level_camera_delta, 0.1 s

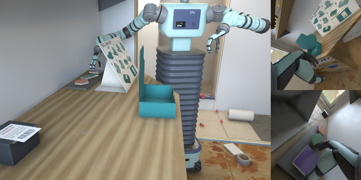R -275 364 1411, -6 100 2, -32 0 -95, 81, tips 13 -15 101, 18 94 102, 4 94 103. L 440 195 1158, 2 98 -17, 90 6 43, 36, tips 13 -15 105, 18 -64 105, 4 -64 105. Base. Camera 416, 0 35 94, 100 0 0

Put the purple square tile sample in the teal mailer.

R500513500500500500500t500499500i500500500m500499500 L500500500500500500500t500501500i500500500m500500500 B500500500
